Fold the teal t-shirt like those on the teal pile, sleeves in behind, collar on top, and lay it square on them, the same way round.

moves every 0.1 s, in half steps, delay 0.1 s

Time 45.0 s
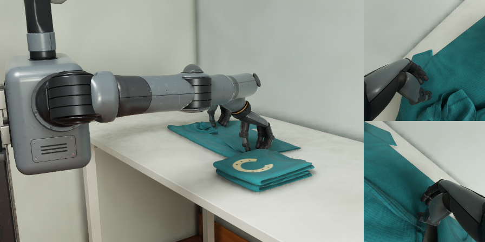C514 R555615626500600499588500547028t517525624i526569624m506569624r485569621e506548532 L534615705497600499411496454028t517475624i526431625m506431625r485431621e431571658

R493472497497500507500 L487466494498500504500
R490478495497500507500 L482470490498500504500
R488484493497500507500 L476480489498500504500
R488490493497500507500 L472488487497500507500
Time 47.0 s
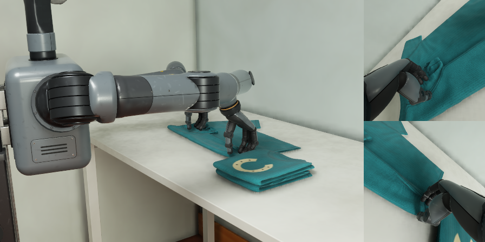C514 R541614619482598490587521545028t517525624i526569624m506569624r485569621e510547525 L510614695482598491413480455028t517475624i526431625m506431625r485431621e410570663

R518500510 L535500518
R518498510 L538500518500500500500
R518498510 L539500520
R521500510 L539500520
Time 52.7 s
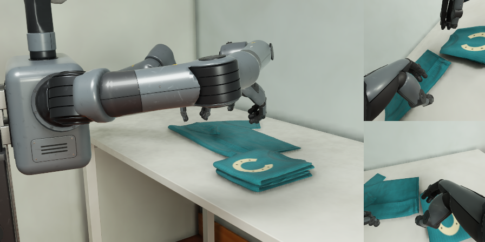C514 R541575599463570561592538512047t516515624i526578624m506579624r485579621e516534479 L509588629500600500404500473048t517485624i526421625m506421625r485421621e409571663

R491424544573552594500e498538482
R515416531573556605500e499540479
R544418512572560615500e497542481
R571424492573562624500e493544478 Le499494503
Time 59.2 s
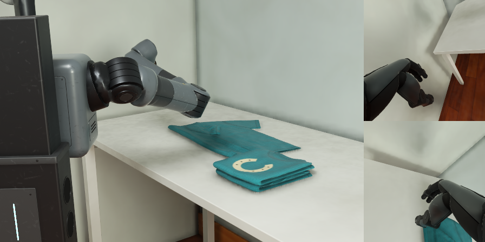C514 R466589711500600501510499600048t516515624i526578624m506579624r485579621e507571612 L355588672500600501491501400048t517485624i526421625m506421625r485421621e287570588

L503502507 B557498466
B561498465
B563498463
R502500501 B562498465
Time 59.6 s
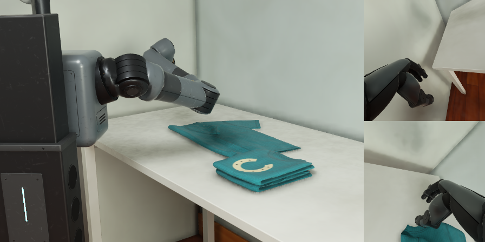C514 R486590729500600500520500598048t516515624i526578624m506579624r485579621e515571625 L371588702500600500480500402048t517485624i526421625m506421625r485421621e294570623

B557498467
B550499472
B540499478
B528499485
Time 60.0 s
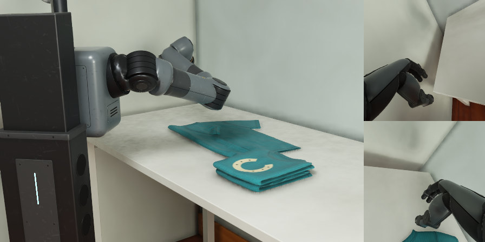C514 R505590745500600500529500596048t516515624i526578624m506579624r485579621e524571638 L388589729500600500472500404048t517485624i526421625m506421625r485421621e305570658

R495496496 B514500491
B503500496
L496496494 B499500490
B499500477
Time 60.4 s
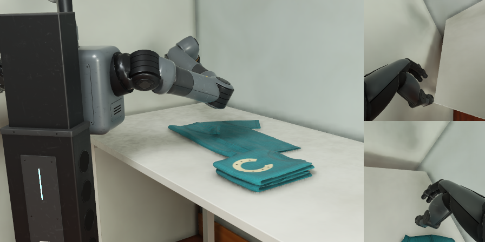C514 R510590747500600500531500595048t516515624i526578624m506579624r485579621e527571642 L393588734500600500469500405048t517485624i526421625m506421625r485421621e309570670

L504500502 B500500462
R508504501 B500500450
L504500499 B500500442
L501498496500502500500 B500500436
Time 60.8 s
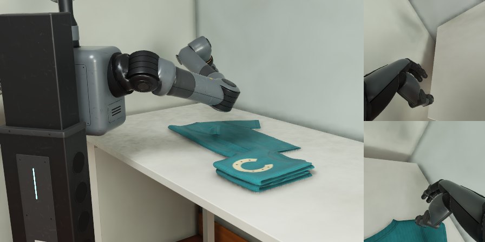C514 R527590735500600500542500591048t516515624i526578624m506579624r485579621e531571631 L409588736500600500458500409048t517485624i526421625m506421625r485421621e316570679

B500500430
R500500500 B500500425
B500500421
L502500500 B500500419
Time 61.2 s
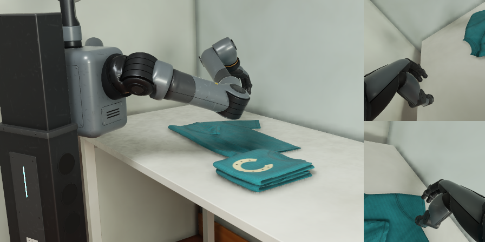C514 R554590708500600500560500580048t516515624i526578624m506579624r485579621e536571606 L438588733500600500439500421048t517485624i526421625m506421625r485421621e335570697

B500500421
B500500424
B500500429
B500500435
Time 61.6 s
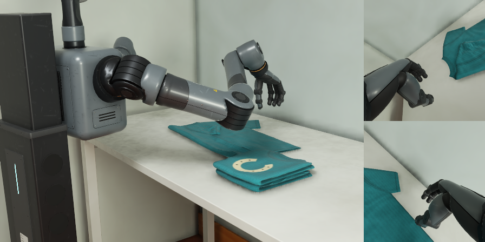C514 R576590672500600500577500564048t516515624i526578624m506579624r485579621e535571577 L470588723500600500422500437048t517485624i526421625m506421625r485421621e361570712

B500500443
B500500453
L496500501 B500500463
R499500503 B500500475
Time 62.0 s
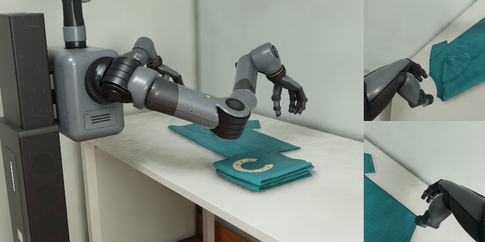C514 R586590644500600500587500550048t516515624i526578624m506579624r485579621e530571555 L490588712500600500413500450048t517485624i526421625m506421625r485421621e382570720

R497500503 B500500487
R498498505 L497500503500498500500
hold
L498500501
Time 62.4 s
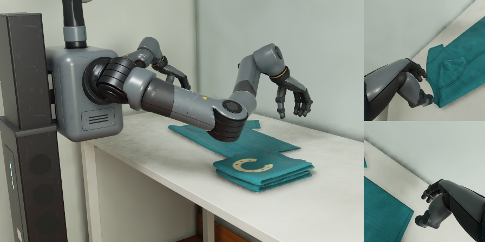C514 R588589638500600500588500547048t516515624i526578624m506579624r485579621e527571550 L493588710500600500412500453048t517485624i526421625m506421625r485421621e388570721

hold
hold
hold
hold
E492500
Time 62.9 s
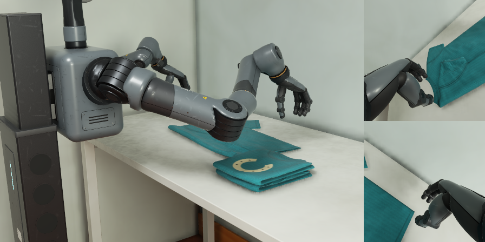C514 R588589639500600500588500547048t516515624i526578624m506579624r485579621e528571550 L493588710500600500412500453048t517485624i526421625m506421625r485421621e388570721

E469499
E437497
E404495
E382494
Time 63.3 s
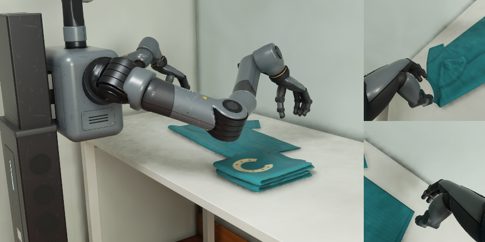C514 R588589639500600500588500547048t516515624i526578624m506579624r485579621e528571550 L493588710500600500412500453048t517485624i526421625m506421625r485421621e388570721

E374494
E385494
E411496
E446497
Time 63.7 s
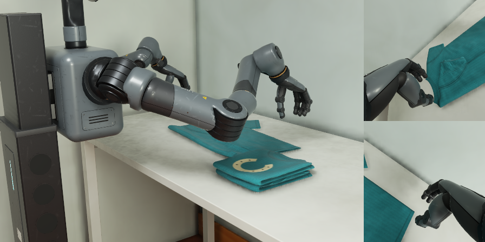C514 R588589639500600500588500547048t516515624i526578624m506579624r485579621e528571550 L493588710500600500412500453048t517485624i526421625m506421625r485421621e388570721

hold
hold
hold
hold
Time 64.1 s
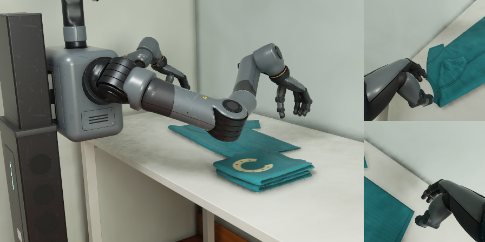C514 R588589639500600500588500547048t516515624i526578624m506579624r485579621e528571550 L493588710500600500412500453048t517485624i526421625m506421625r485421621e388570721

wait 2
R500504500t500501500r500498500 L514500502
R499508502t501507499i500497500m500499500r500496500 L531500503
R499512502t500503500i500498500m500498500r500498500 L547500503
R498514504t500506499i500497500r500497500 L557502505
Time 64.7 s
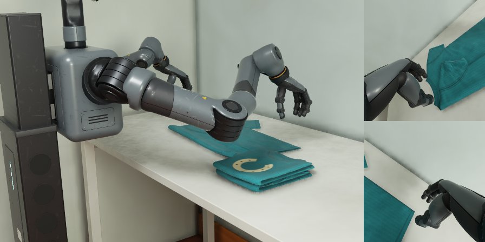C514 R587590639500600500588500547046t517516624i526578624m506579624r485578621e528571550 L496588710500600500412500453048t517485624i526421625m506421625r485421621e391570721

R498516504t501516497i499491499m500494499 L562502508
R498518504t500501500i500499500m500499500r500499500 L567502507
R497520503t500495501m500499500 L573504508
R497522503 L577508510498502499500
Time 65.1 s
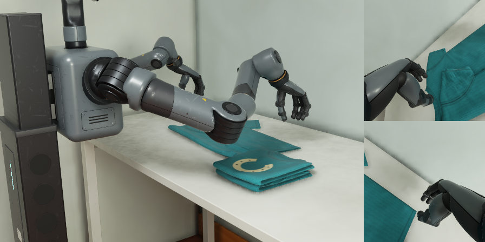C514 R587594640500600500588500547029t517528622i526571624m506574624r485575621e527572550 L509589712499600500412500453048t517485624i526421625m506421625r485421621e405571721

R498522505 L580510511
R498522505 L580510511
R498522505 L579510513
R498524504 L579514515
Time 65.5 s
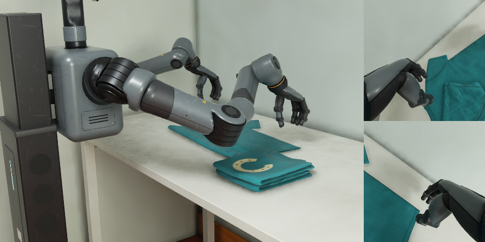C514 R586598641500600500588500547040t517519624i526575624m506575624r485575621e526575551 L527591714499600500411499453048t517485624i526421625m506421625r485421621e420571719

R497524503 L576516516
R497524503 L573520517
R498522505500502500500 L570528515
R498520505 L565536515
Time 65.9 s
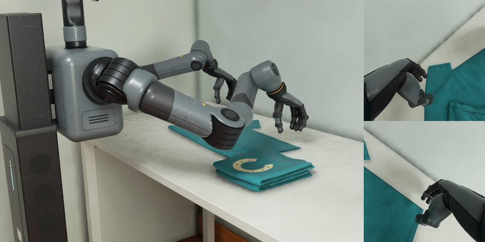C514 R586604641500600500588500547040t517519624i526575624m506575624r485575621e525577551 L543594717499600500411499454048t517485624i526421625m506421625r485421621e434570714

R497518503 L559542515
R497518503 L553544514
R498518504 L547544512
R498516504 L541542511498500499500
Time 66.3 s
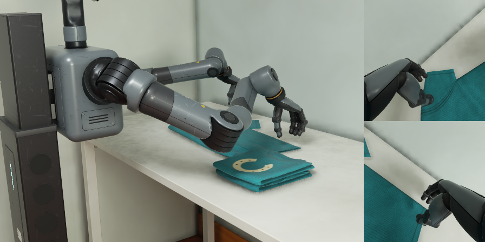C514 R585608642500600500589500546040t517519624i526575624m506575624r485575621e524578551 L556603720499600500411499454048t517485624i526421625m506421625r485421621e445569707

R499512502 L533536510
R497508501 L525526509
L513516506
R499500502
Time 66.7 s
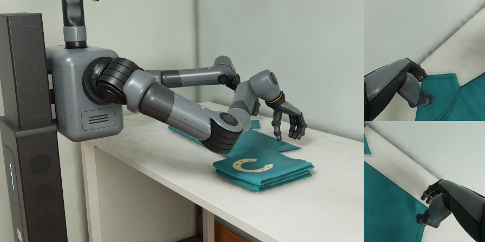C514 R585611643500600500589500546040t517519624i526575624m506575624r485575621e524580552 L564610722499600499411499454048t517485624i526421625m506421625r485421621e452568701

hold
hold
R503504499 L502506501
R503510499 L504512502
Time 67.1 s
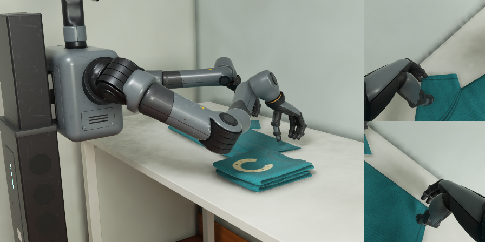C514 R585611643500600500589500546040t517519624i526575624m506575624r485575621e524580552 L564611722499600499411499454048t517485624i526421625m506421625r485421621e453568700

R504518502 L504516500
R505518504 L504518502
R503516503 L503516503
R504514502 L502514501
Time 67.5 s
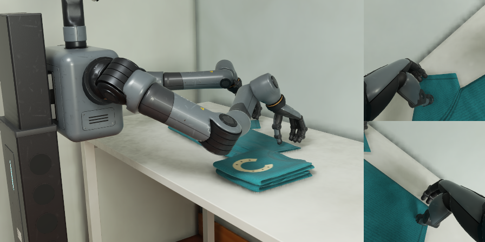C514 R586614643500600500589500546040t517519624i526575624m506575624r485575621e523580552 L565614723499600499411499454048t517485624i526421625m506421625r485421621e454568699

hold
R500502500 L500502500
hold
hold
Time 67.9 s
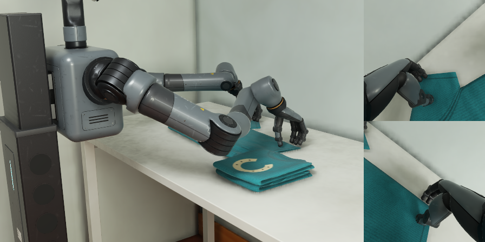C514 R586616644500600500589500546040t517519624i526575624m506575624r485575621e523581553 L566616723499600499411499454048t517485624i526421625m506421625r485421621e454569698

hold
R500502500 L500502500
R500504500 L500506500
R500506500 L500508500
R500508500 L500506500
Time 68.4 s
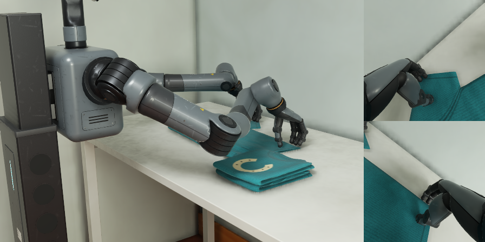C514 R586616644500600500589500546040t517519624i526575624m506575624r485575621e523581553 L566617723500600499411499454048t517485624i526421625m506421625r485421621e454569698

R500508500 L498508499
R500508500
R500510500 L500508500
hold
L500510500
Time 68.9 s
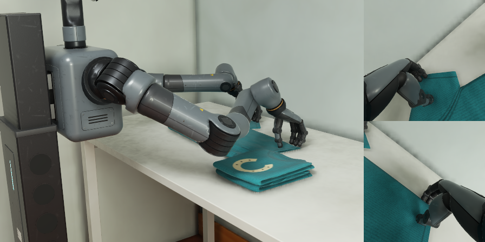C514 R586617644500600500589500547040t516519623i526575624m506575624r485575621e523581553 L566617723500600500411500454048t517485624i526421625m506421624r485421621e454569698

Lt500501500
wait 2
Rt501502500i500498500m500498500r500498500 Lt500498500i500503500m500503500r500503500
R498510499t501505500m500499500r500495500 L498508499t501492500i500504500m500502500r501506500
R496510498t501515497i499492499m500496499 L495510498t501482497i499510499m500505499
R497510497t503528492i499486497m500493498r500496500 L492510499t503469492i499517497m500508498r500504500
R497510497t504536486i498480494m500489497r500497500 L494510499t504464487i498522494m500512497r500504500
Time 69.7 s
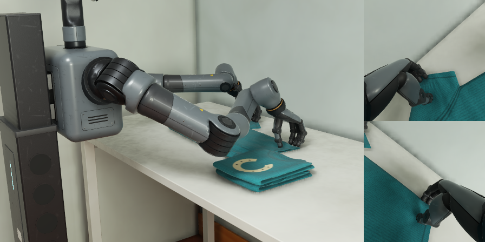C514 R586617644500600500588500547033t516523623i526572624m506573624r485571621e523582553 L565617722500600500411500454038t517478623i526425625m506423624r485426621e454570698

R497506497t503527489i499484495m500490498r500496500 L495508498t503475491m500511498r501506500
R495504498t502514495m500492499r500495500 L493506495t500492497i499508498m500508499r501507500
R495504498t502509498i499490498m500495500r500495500 L493506497t500499501i500506500m500504501r501507500
R495506496t501507498m500496500r500495500 L493508497t500502502i500505500r501506500
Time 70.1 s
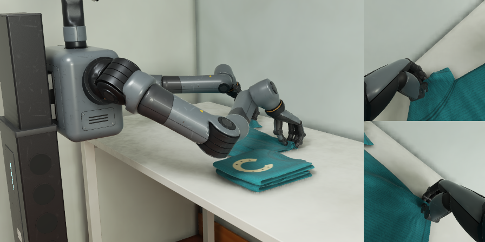C514 R585618643500600500589500546000t518548616i525562622m506563622r486566621e522582552 L564617722500600500411500454000t519452616i525438622m506436621r486432621e452571699

R495508496t501505499m500496500r500495500 L493510497t500502502m500501501r500505500
R495510496t501504500i499490498r500495500 L492510499i500505500m500502501r500505500
R493510495t501503500 L492510499t500500501
R493512495t501506498i499488497m500495499r500497500 L492510499t500496499i500506499m500503500r500503500
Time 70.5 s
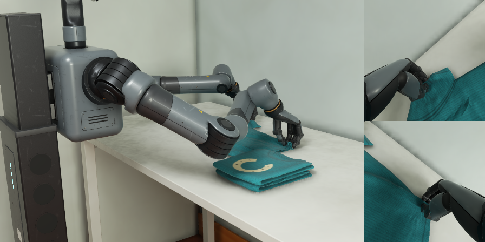C514 R584617643501600501589499546000t518547618i525562624m506561623r486560621e522583551 L563617721500600500411500454000t518456619i525441623m506438623r486439621e451572700

R493512495t501509496i499486496m500494499r500498500 L493512497t501488495i499510496m500505498r500503500
R495512496t502513494i499484494m500493498r500498500 L493512497t502484493i499512495m500506498
R495512496t503518491i498481493m500492497r500498500 L493512497t503479490i499516494m500507498
R493512495t503521489i498480492m500491496r500498500 L492510499t504478488i499517493m500506498r500501500
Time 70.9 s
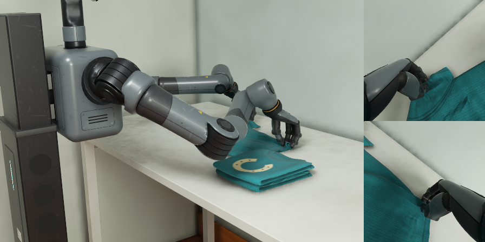C514 R583617642501600501589499546000t518547619i525561624m506559624r487557621e522583550 L561617720500600500411500454000t517455619i525442623m506442622r487443621e449573701

R493512495t503522488i498478491m500490496 L492512499t504476487i498519492m500508497r500502500
R493512497t503523487r500499500 L492512499i498520492
Ri498477490m500489495r500499500 Lm500508497r500502500
Rt504524486r500498500 Lt504475486i498521491m500509496r500502500
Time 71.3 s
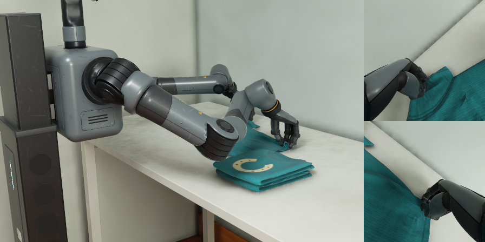C514 R582617642501600501589499546000t518548619i525561625m506559624r487555621e521583549 L560617720501600500411500454000t517454619i525441624m506443623r487444621e448574702

L498512499
Li498521491
Ri498476490 Lm500509496
Lr500501500
Lt505474485
R499512497m500488495 Lm500510496
L498510499
R501508498 L498504499i498522491
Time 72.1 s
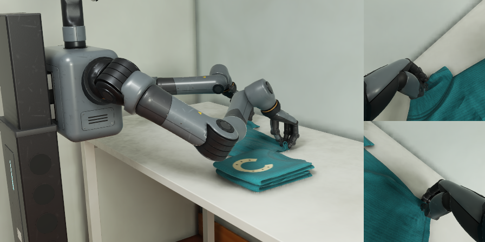C514 R582617641501600501589499546000t518548619i525561625m506559624r487553621e521583549 L560617720501600500411500454000t517454620i525442624m506443623r487447621e448574702

R501504498 L497494501501500503500
R499498497 L496482500502500501500i498522490r500501500
R499492497500500500500r500499500 L495470498503500499500t505472485i498522490m500510496
R498488499501500498500 L492464494503498497500t505472484
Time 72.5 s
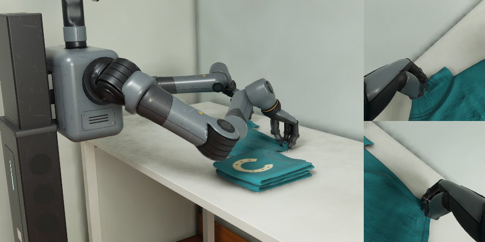C514 R582617641500600500589500546000t518548619i525561625m506558624r487553621e521583549 L559615720500600500411500454000t517454620i524442624m506444624r487447621e447573703

R498486499502500496500 L490462493m500510495r500501500
R498484499502500496500t504525486 L482462490502500496500i498523490m500511495
R498486499502500495500 L476460490503500493500
R495488498503500493500 L468464484503500493500i498523489r500501500
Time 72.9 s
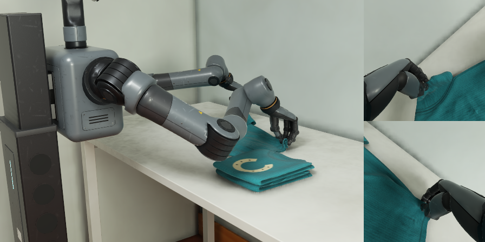C514 R582614641503600501589497546000t518548619i525561625m506558624r487553621e521583548 L556606718503600502412504453000t517454620i524442625m506444624r487448621e444573706

R493488497504500491500t504525485i498475489 L461466479504500491500t505471483i498523489
R493492495505500489500m500488494 L454474475506500492500
R492494494507500488500 L448482473506500492500
R491498496507500488500 L447488472504500491500e444516519
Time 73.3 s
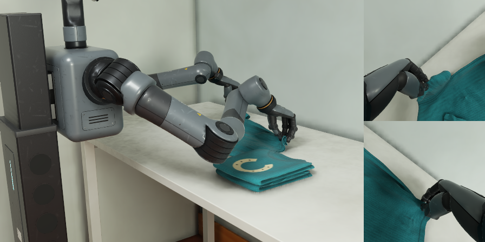C514 R581611641510599505588489546000t518548620i525561625m506559624r487553621e520583545 L548600713510599506412511453000t517454621i524442625m506444624r487449621e435576710

R489498495506500487500 L445496471504500491500e443516516
R489502495506500487500 L447508472507500490500
R492506494507500490500 L450518474507500490500
R491506496507500490500 L455522474506502492500
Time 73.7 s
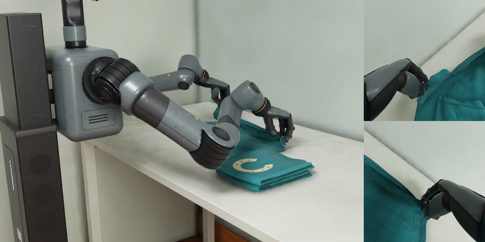C514 R579611640519598510586478545000t518548620i525561625m506559624r487553621e517586541 L536600708518598510414521454000t517454621i524442625m506444624r487449621e423580714

R492506494504500491500 L459524478503502493500
R491506496503500493500 L466526483503500493500
R493506497503500493500 L471528485502500495500
R495506498504500495500 L475528487503500497500
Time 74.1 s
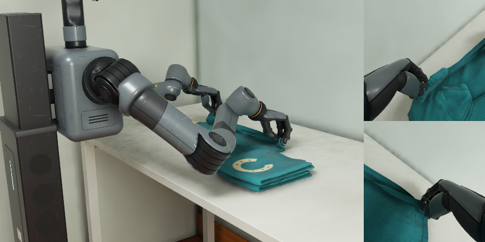C514 R577612639526596513585471545000t518548620i525561625m506558624r487553621e515588538 L528605703524596513415527455000t517454621i524442625m506444624r487449621e412586713

R495508498504500495500 L479526489
R495506498 L484524491501500498500
R496506498502500496500 L488520493
R498502499 L493512497
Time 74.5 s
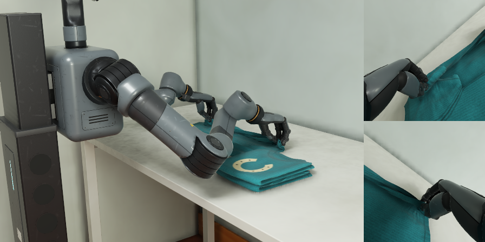C514 R576614638529595515584468544000t518548620i525561625m506558624r487553621e512590536 L524610701526596514415529455000t517454621i524442625m506444624r487449621e407589712

hold
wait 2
L500498500501500498500
hold
L500500500
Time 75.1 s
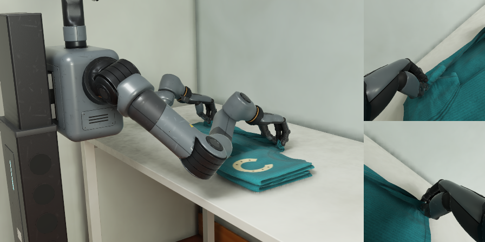C514 R576614638529594515584467544000t518548620i525561625m506558624r487553621e512590536 L524611701526596514415530456000t517454621i524442625m506444624r487449621e405589711

hold
hold
R497500497 L497500497
R492500494 L492500494e496496505
R488500493 L486500492
